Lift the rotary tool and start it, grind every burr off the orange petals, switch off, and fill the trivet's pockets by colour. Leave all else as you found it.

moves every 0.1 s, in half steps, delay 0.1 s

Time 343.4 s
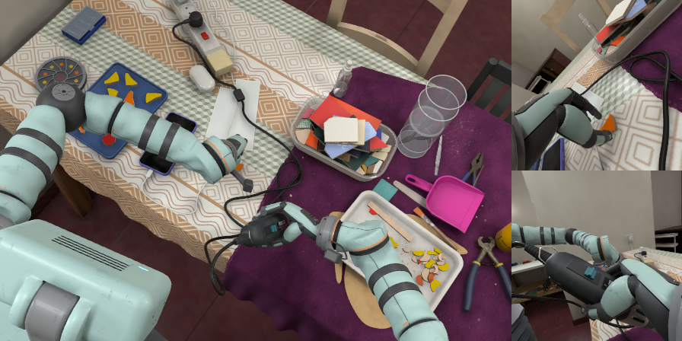C564 R524749335416547474462482591023t510517604i517556606m502549604e579705260 L513784388500600499463500407014t512479605i513442606m505463562e432723383

L499508498
L497502497
hold
L499496498
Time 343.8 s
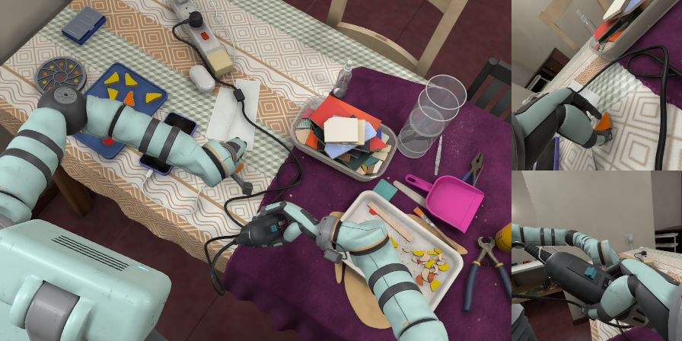C564 R524749335416547474462482591023t510517604i517556606m502549604e579705260 L513787388500600500463500407014t512479605i513442606m505463562e432725382

hold
Lt500497500i500502500
Lt500493500i500506500
hold
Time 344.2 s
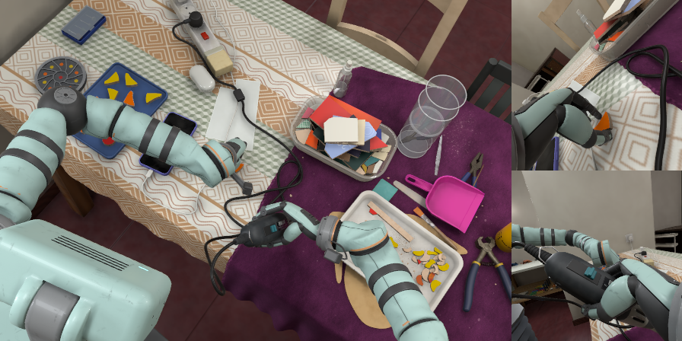C564 R524749335416547474462482591023t510517604i517556606m502549604e579705260 L513787388500600500463500407012t512478605i513443606m505463562e432725382

Lt500494500i500506500
Lt501497499i501504499
Lt501495498i501506498m500500498
Lm500500497
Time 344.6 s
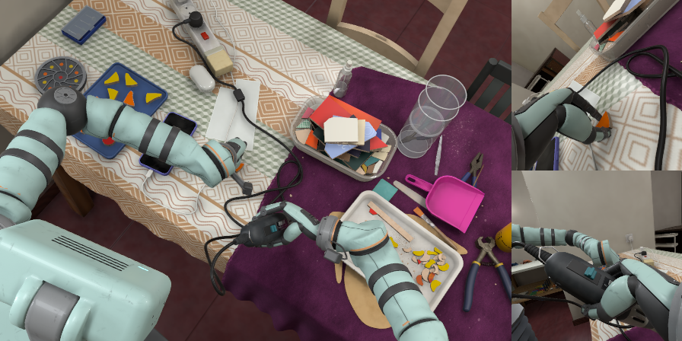C564 R524749335416547474462482591023t510517604i517556606m502549604e579705260 L513787388500600500462500407007t512475605i513447606m505463562e432725382

Lt501492498i501507498
Lm500500497
hold
hold
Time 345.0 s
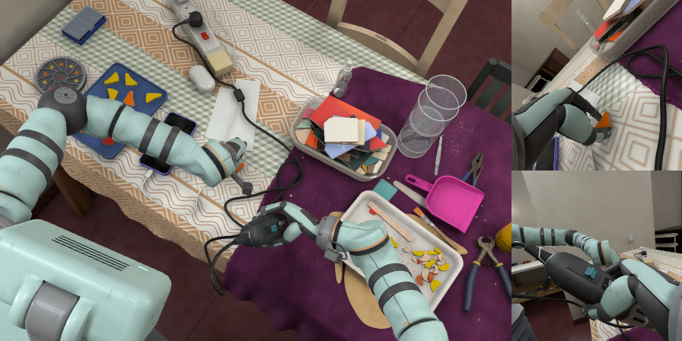C564 R524749335416547474462482591023t510517604i517556606m502549604e579705260 L513787388500600500463500407006t513474604i513447605m505463559e432725382

hold
Lt500493499m500500498
hold
hold
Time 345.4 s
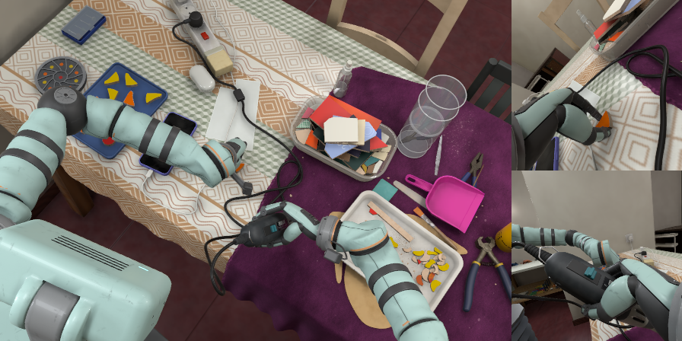C564 R524749335416547474462482591023t510517604i517556606m502549604e579705260 L513787388500600500463500407006t513474605i513447605m505463557e432725382

hold
L499496498500506500500
L499494498500516500500
L497494497500534500500
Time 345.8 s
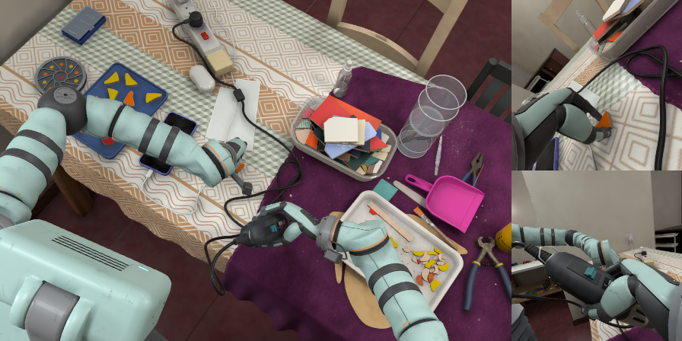C564 R524749335416547474462482591023t510517604i517556606m502549604e579705260 L513787388500600500459500409006t512474605i513447605m505463556e431725383

L497496497500550500500
L497496497500558500500
L499496496500562500500e471484506
L499496496500564500500
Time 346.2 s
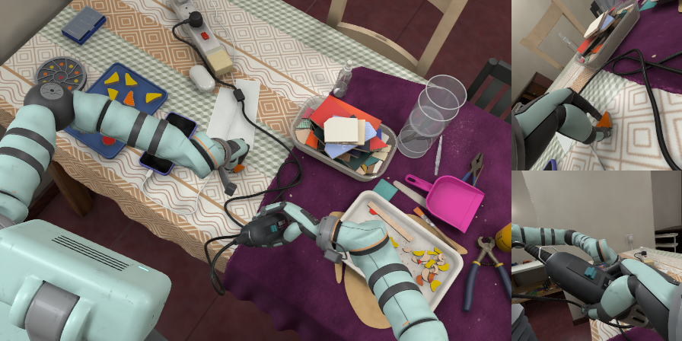C564 R524749335416547474462482591023t510517604i517556606m502549604e579705260 L513787388500600500433500426006t512474605i513447605m505463556e426724384

L497496497500562500500
L497498497500562500500
L499498496498564501500
L500496497499564498500
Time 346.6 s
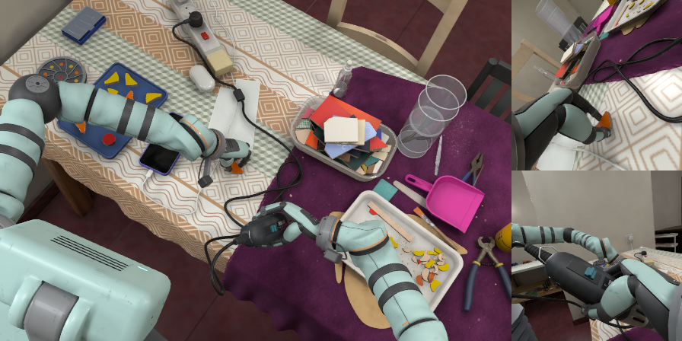C564 R524749335416547474462482591023t510517604i517556606m502549604e579705260 L513787387499600500406500466006t512474605i513447605m505463556e421720385

L500496497499564498500
L500494497500564500500
L499496496500564500500
L498496494500564500500
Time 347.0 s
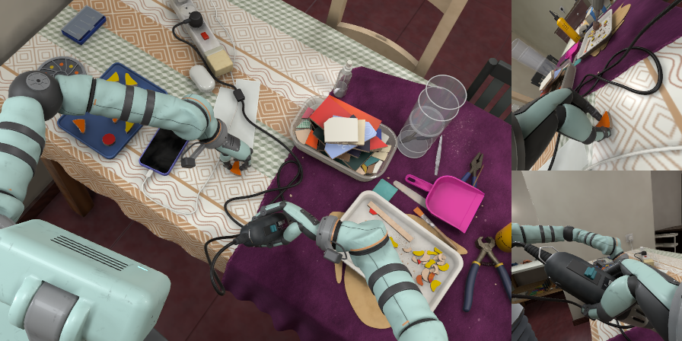C564 R524749335416547474462482591023t510517604i517556606m502549604e579705260 L514787387499600500402499519006t512474605i513447605m505463556e423720385

L499496493500564500500
L499498493500564500500
L500498494500564500500
L500496494502560499500
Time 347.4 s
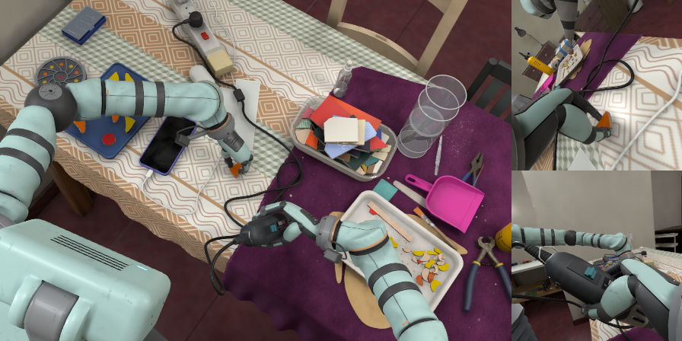C564 R524749336416547474462482591023t510517604i517556606m502549604e579705260 L514787387499600500422500562006t512474605i513447605m505463556e431727382

L499496496502554499500
L497498497500540500500
L497500497500524500500
hold
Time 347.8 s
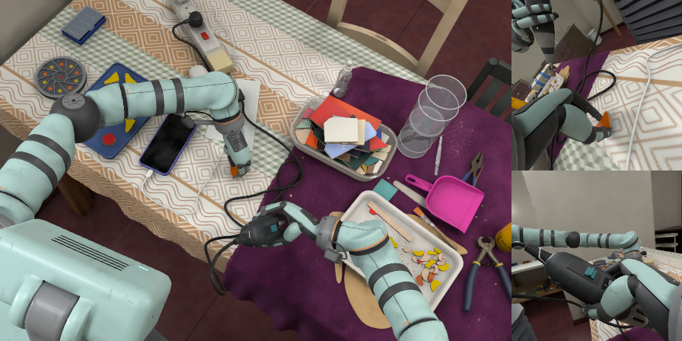C564 R524749335416547474462482591023t510517604i517556606m502549604e579705260 L514787386500600500447501585006t512474605i513447605m505463556e438728380

L497498497
hold
hold
Lt501496499i500503499
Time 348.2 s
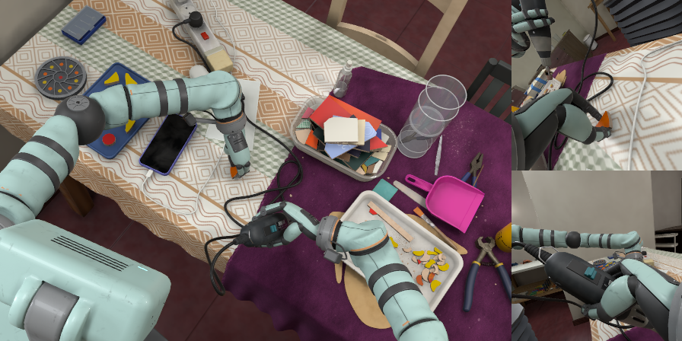C564 R524749335416547474462482591023t510517604i517556606m502549604e579705260 L514787386500600500450500587006t512474605i513447605m505463556e439728379

Lt501500500i500500501
Lt500501500i500499500
Lt500502500i500499500
Lt500502500i500498499
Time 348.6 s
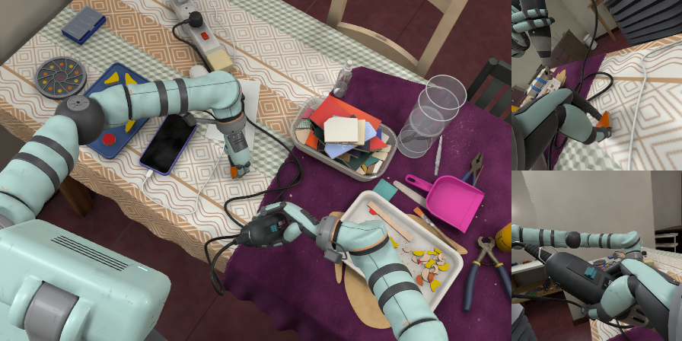C564 R524749335416547474462482591023t510517604i517556606m502549604e579705260 L514787386500600500450500587008t513475605i513446606m505463556e439728379

Lt500503500i500497500
Lt500508500i500493500m500500502
Lt500508499i500496500m500501503
Lm500501503
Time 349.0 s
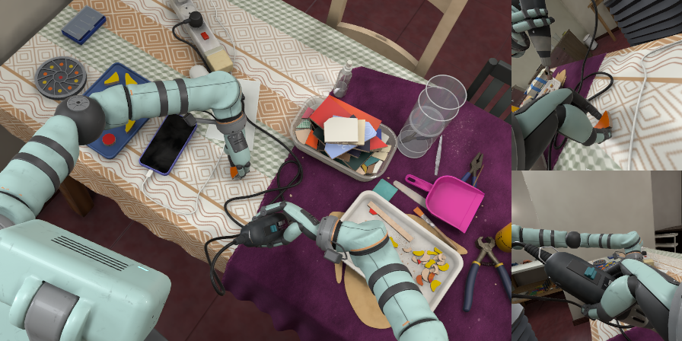C564 R524749335416547474462482591023t510517604i517556606m502549604e579705260 L514787386500600500450500587012t512478605i513443606m505463557e439728379

Lm500500504
Lt500499500
hold
Lt500498501
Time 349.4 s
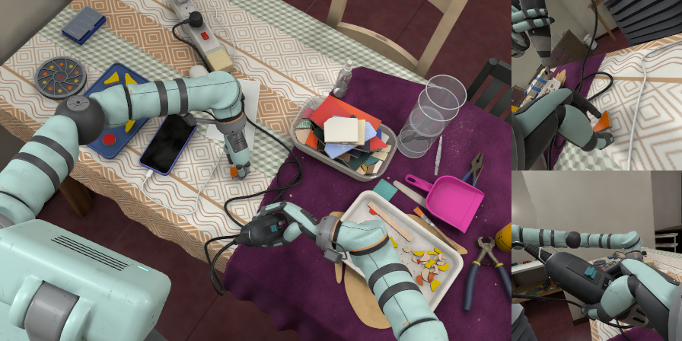C564 R524749335416547474462482591023t510517604i517556606m502549604e579705260 L514787386500600500450500587018t512483604i513441605m505464561e439728379

Lt500498500m500500501
Li499500500
hold
hold
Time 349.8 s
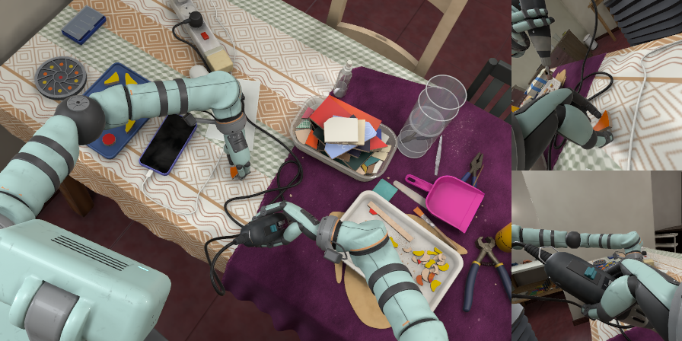C564 R524749335416547474462482591023t510517604i517556606m502549604e579705260 L514787386500600500450500587016t513481604i513441605m506464562e439728379

L497486497
L497478497
L499474498
L499474498
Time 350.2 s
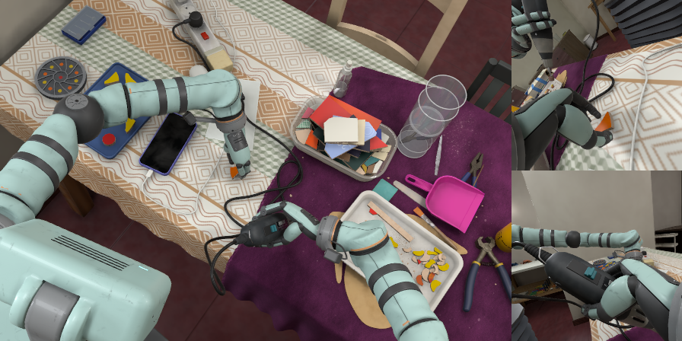C564 R524749335416547474462482591023t510517604i517556606m502549604e579705260 L514785386500600500450500587016t513480604i512441605m506464562e439727380

L497482497
hold
hold
hold
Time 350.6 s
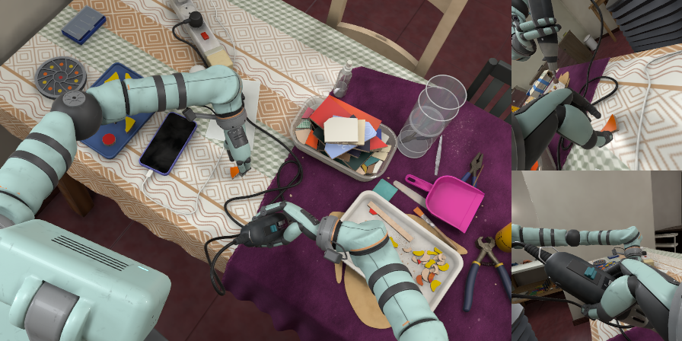C564 R524749335416547474462482591023t510517604i517556606m502549604e579705260 L514782386500600500450500587016t513480604i512441605m506464562e438726380

Lt504499500i501497500m500500501
Lt524487498i501481499m499499512
Lt540470488i504459492m497475538
Lt539455474i506453483m498431537
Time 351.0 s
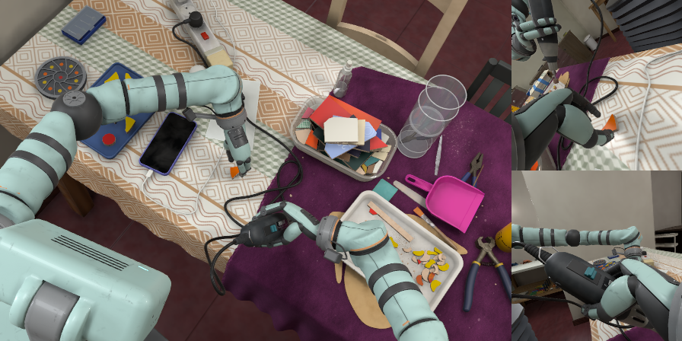C564 R524749335416547474462482591023t510517604i517556606m502549604e579705260 L514782386500600500450500587016t520478605i513435606m505464566e438726380

Lt517449464i507462481m499415512
Lt495457467i507478484m501435488
Lt489475481i504489490
Lt495493494i502497497m500493495
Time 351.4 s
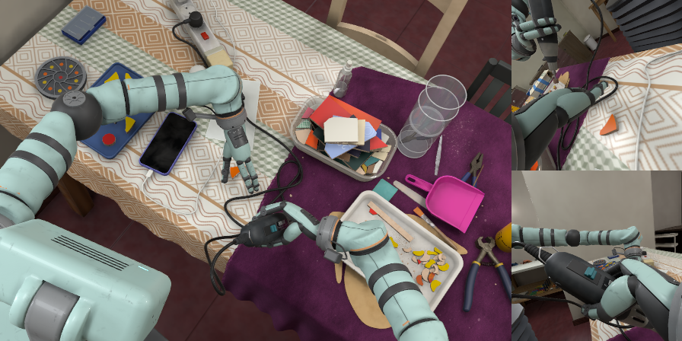C564 R524749335416547474462482591023t510517604i517556606m502549604e579705260 L514782386500600500450500587025t555419566i521383586m503379594e438726380

Lt497503505i502503503m500516509
Lt493509512i502513511m500564512
Lt485514514i502521515m501587480
Lt480515510i502516510m501566451
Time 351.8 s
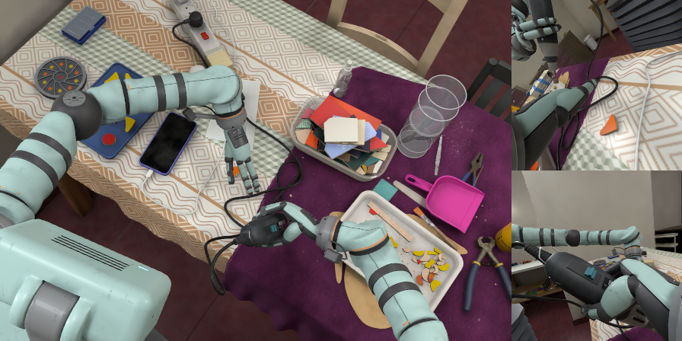C564 R524749335416547474462482591023t510517604i517556606m502549604e579705260 L514782386500600500450500587004t547421572i523390592m504419606e438726380

Lt484510506i501509505
Lt492506501i500507503
Lt497502500m500500493
Lt499502500
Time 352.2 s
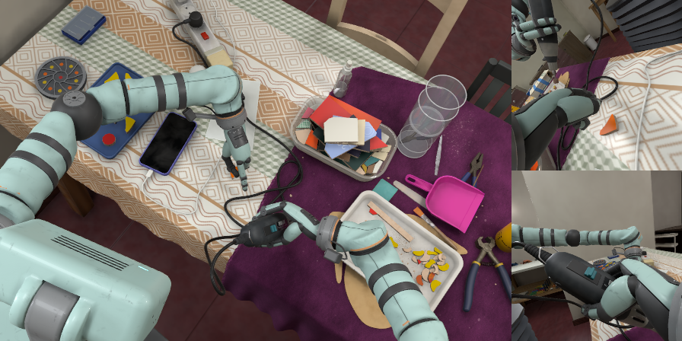C564 R524749335416547474462482591023t510517604i517556606m502549604e579705260 L514782386500600500450500587000t528433579i524405601m505466555e438726380

L496496501498498504500i500502501
L491496508498490510500
L485496516494480518500
L476494528489468527500
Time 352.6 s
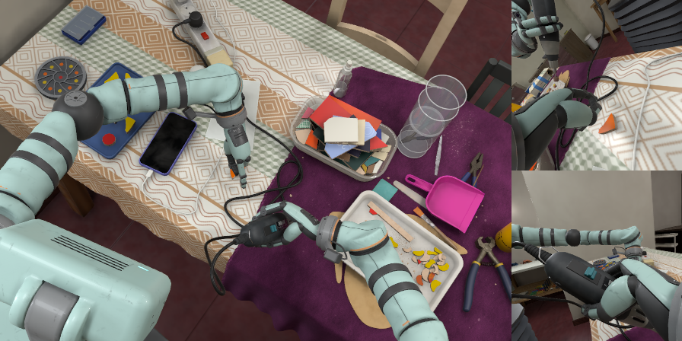C564 R524749335416547474462482591023t510517604i517556606m502549604e579705260 L513782387497600499447499585000t528434579i524408602m505467554e439725380

L472494535486460533500e527508488
L469494537486458536500e533520483
L472496532487464532500e535516483
L480496520493476522500e532508486
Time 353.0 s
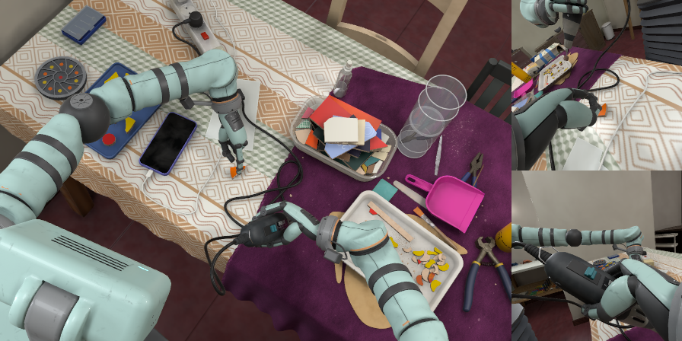C564 R524749335416547474462482591023t510517604i517556606m502549604e579705260 L507782394476596485427492568000t528434579i524408602m505467554e443726379

L487496509498486513500e525504489
hold
hold
R499496498 L496496495500500500500
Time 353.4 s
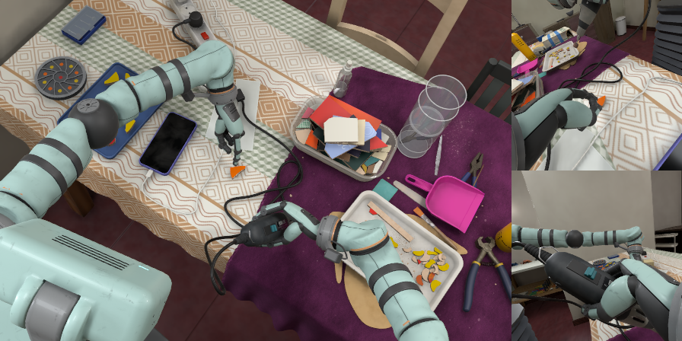C564 R524749335416547474462482591023t510517604i517556606m502549604e579705260 L504782397467592477420486559000t528434579i524408602m505467554e446727377

L497496497
hold
hold
hold
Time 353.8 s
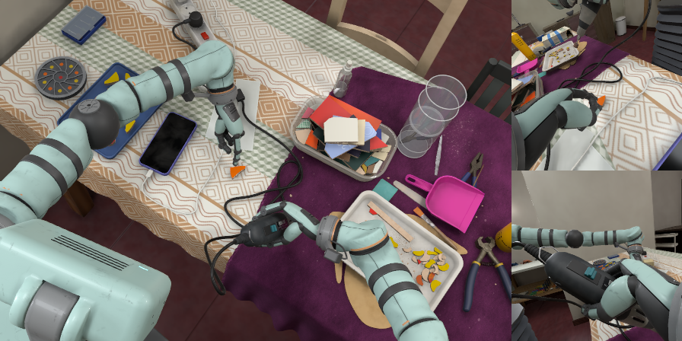C564 R524750336416547474462482591023t510517604i517556606m502549604e579705261 L504782398467592477420486559000t528434579i524408602m505467554e446727377

hold
hold
hold
hold
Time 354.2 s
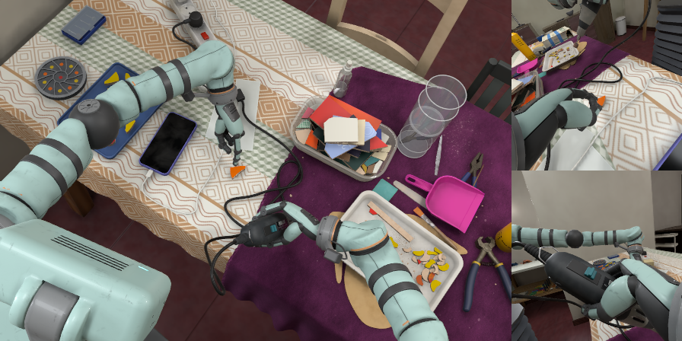C564 R524749336416547474462482591023t510517604i517556606m502549604e579705260 L504782398467592477420486559000t528434579i524408602m505467554e446727377

R488498508500504500500 L498504494
R475502516501506502500 L496512493
R456506532505510503500 L496516493502498499500
R441510548508514506500 L496516493
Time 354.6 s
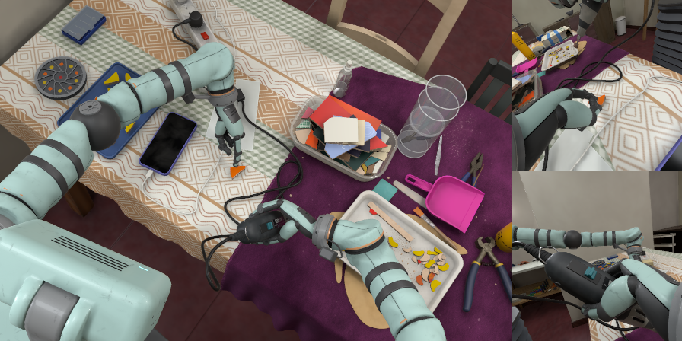C564 R520751339414546477465481592023t510517604i517556606m502549604e578707263 L504784397467592477420486559000t528434579i524408602m505467554e446729377

R432514555506518508500 L498512494
R429516555506518508500 L496512495
R429516555508518506500 L496514495
R435518553508518506500 L496514495i497502501
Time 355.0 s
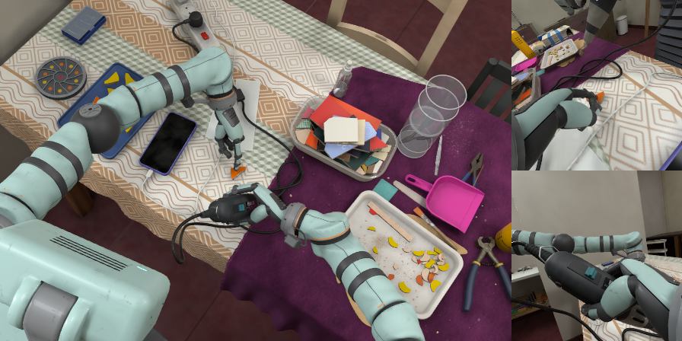C564 R507754350410542488476476594023t510517604i517556606m502549604e574715270 L505786397469592477419487558000t528434579i526406601m505467554e447730376

R447520545505514506500 L496514495i496504502
R457522536503508503500 Li496505502
R466524528
R473524523 Li494506503
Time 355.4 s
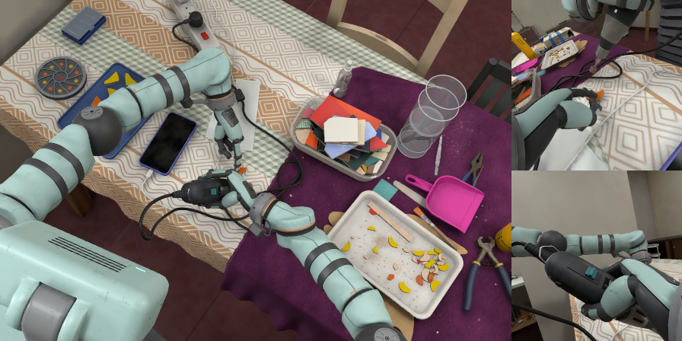C564 R494760361408539498486471595023t510517604i517556606m502549604e566727279 L505787397470592476419489558000t528434579i529403599m505467554e448730375

R482518516 Li493509504
R489508509
R495500504 Li492510504
Li492511505
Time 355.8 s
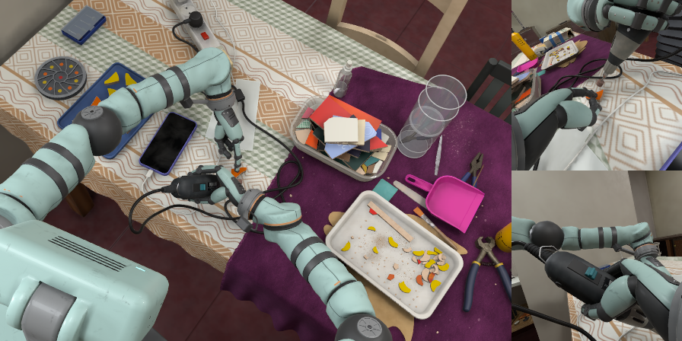C564 R490764364408539498486471595023t510517604i517556606m502549604e563730282 L505787397470592475419490558000t528434579i529403599m505467554e448730375

Li491512505
Li491513505
Li490513504
Li490514504
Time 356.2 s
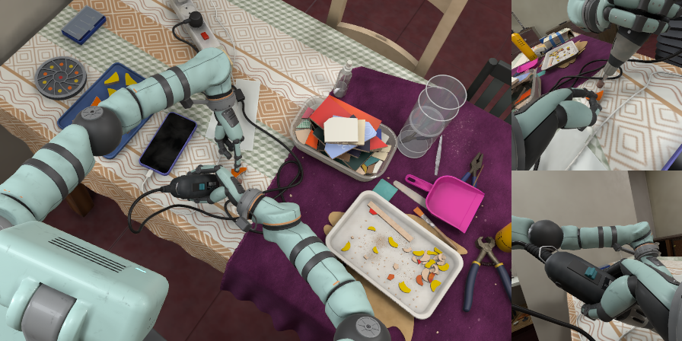C564 R490764364408539498486471595023t510517604i517556606m502549604e563730282 L505787397471592475419490558000t528434579i528404600m505467554e448730375

hold
R503496500 Li490513504
Li489513504
R501496502
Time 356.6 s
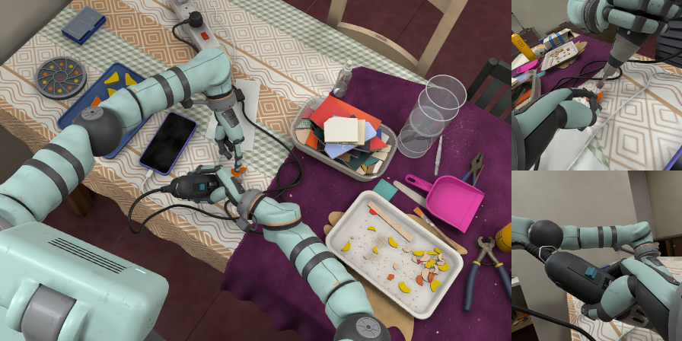C564 R491764364408539498486471595023t510517604i517556606m502549604e563730282 L505787396471592475419490558000t528434579i527405600m505467554e448730375

Li489514504
hold
Li489515505
hold
